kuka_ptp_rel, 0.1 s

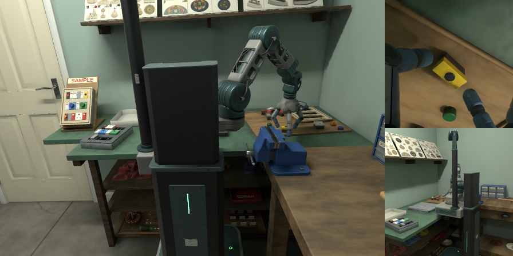R joints 88 -35 32 107 -7 36 -130, 341 -473 47, 13 -2 -99, 16 99 0, 62, tips 0 -40 157, 124 0 138, 0 41 158, -124 0 138. Torso joints 579. Base. Camera -894 -99 539, 92 10 -37, 8 -100 -6

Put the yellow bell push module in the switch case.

PTP_REL {A1 0.06, A2 -0.02, A3 0.07, A4 0.16, A5 0.01, A6 -0.23, A7 -0.07}
GRIP(40.0)
SET_thumb({thumb_x 0.0, thumb_y 2.9, thumb_z -0.1})
SET_middle({middle_x 0.0, middle_y -2.1, middle_z -0.1})
